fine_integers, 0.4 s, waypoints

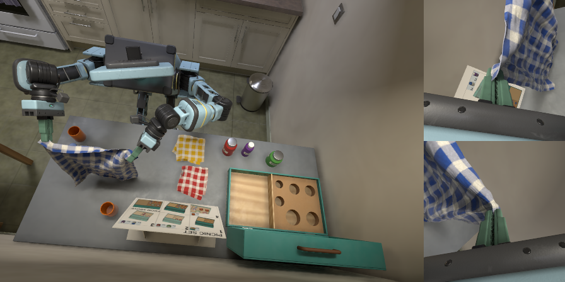R 645 -166 430, 84 11 -53, 54 -13 83, 3. L 658 97 363, 65 -57 -51, -69 -15 -71, 2. Base. Camera 911 316 1111, -44 9 -90, -7 99 13
64483,-16639,43020,17177,15985,10559,273,65799,9663,36273,-17464,19567,-14895,197,0,0,0

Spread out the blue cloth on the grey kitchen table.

64908,-15757,41943,16322,17655,10913,530,65476,12185,40558,-15468,19880,-13960,36,-9,7,0
